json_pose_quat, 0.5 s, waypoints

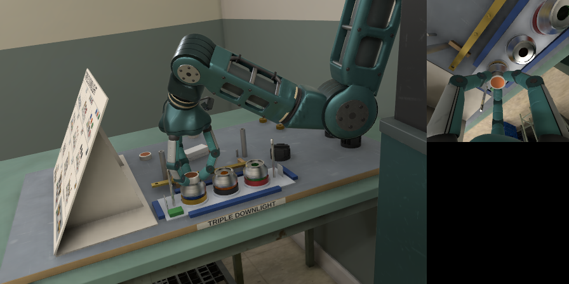R 204 341 899, 0 1 -100, -94 -34 -1, 28, tips 0 -22 152, 18 10 152, -21 12 152. Base. Camera -470 389 1219, 92 -13 -36, -19 -98 -11
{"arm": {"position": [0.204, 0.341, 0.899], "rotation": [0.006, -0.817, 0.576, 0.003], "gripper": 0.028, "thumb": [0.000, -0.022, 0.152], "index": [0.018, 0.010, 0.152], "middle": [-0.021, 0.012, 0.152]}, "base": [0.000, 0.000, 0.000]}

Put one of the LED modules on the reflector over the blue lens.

{"arm": {"position": [0.204, 0.342, 0.899], "rotation": [0.000, -0.817, 0.576, -0.001], "gripper": 0.036, "thumb": [0.000, -0.027, 0.153], "index": [0.023, 0.013, 0.153], "middle": [-0.026, 0.015, 0.152]}, "base": [0.000, 0.000, -0.001]}
